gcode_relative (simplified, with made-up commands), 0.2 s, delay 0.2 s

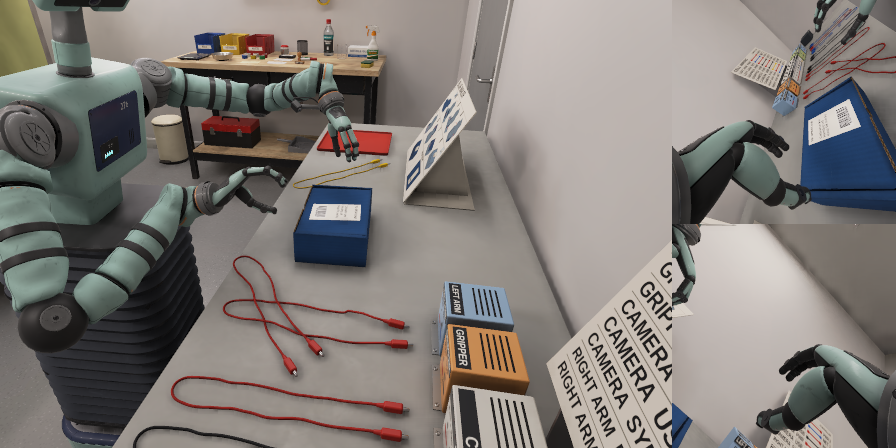R 491 -148 177, 94 -5 -34, 34 -1 94, 53, tips 13 7 104, 18 71 105, 3 72 105. L 603 111 167, 17 -10 -98, -53 83 -18, 52, tips 13 -7 105, 18 -71 106, 4 -72 105. Base. Camera 664 -850 532, -7 86 -50, 100 9 1

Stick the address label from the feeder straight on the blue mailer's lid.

T1 G91 G1 X0.0 Y0.0 Z0.0 A0.0 B0.0 C0.0 S53.0
T2 G91 G1 X0.1 Y0.6 Z0.7 A0.0 B0.0 C0.0 S52.8
